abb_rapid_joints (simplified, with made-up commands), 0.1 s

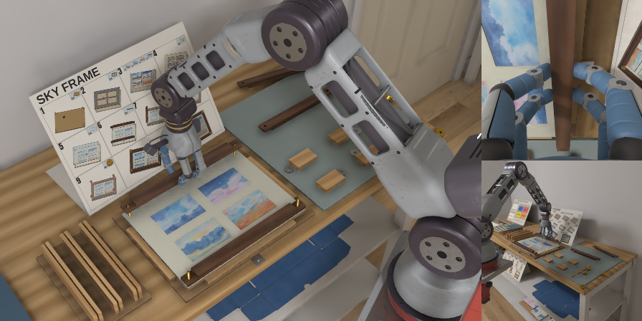R joints 4 43 94 0 42 15, 885 -46 860, 0 0 -100, 94 -33 0, 19, tips 19 -17 146, 18 19 146, -18 18 146, -18 -17 146. Torso joints 403. Base. Camera 273 749 1919, 35 -60 -72, -86 -50 0
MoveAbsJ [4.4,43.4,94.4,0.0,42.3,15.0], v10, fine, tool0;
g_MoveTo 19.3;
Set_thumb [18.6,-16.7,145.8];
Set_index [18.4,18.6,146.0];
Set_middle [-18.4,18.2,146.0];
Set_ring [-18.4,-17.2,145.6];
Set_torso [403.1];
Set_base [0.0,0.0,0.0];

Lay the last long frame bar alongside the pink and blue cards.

MoveAbsJ [4.4,43.9,94.5,0.0,41.7,14.9], v40, fine, tool0;
g_MoveTo 4.7;
Set_thumb [18.5,8.1,133.0];
Set_index [18.4,-17.6,126.5];
Set_middle [-18.4,-16.9,127.0];
Set_ring [-18.4,16.7,126.7];
Set_base [0.0,0.1,0.0];
